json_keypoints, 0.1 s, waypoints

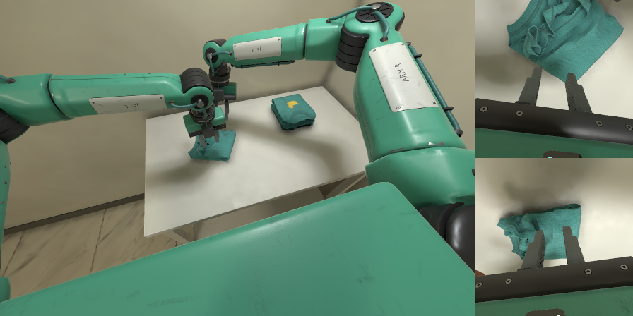R 619 -107 92, -24 7 -97, -33 -94 1, 26. L 507 -39 96, 11 -3 -99, 4 -100 4, 35. Camera 125 -21 531, 54 -16 -82, -29 -96 0
{"right": {"points": [647.8, -115.4, 207.5, 626.2, -84.8, 91.2, 610.8, -128.5, 91.8]}, "left": {"points": [494.5, -34.4, 215.3, 508.5, -66.1, 97.2, 506.1, -11.1, 95.0]}}

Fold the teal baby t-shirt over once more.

{"right": {"points": [647.9, -110.8, 210.6, 630.6, -81.0, 93.3, 614.5, -124.4, 93.9]}, "left": {"points": [491.3, -34.8, 215.4, 502.4, -66.5, 96.9, 507.7, -11.7, 95.6]}}
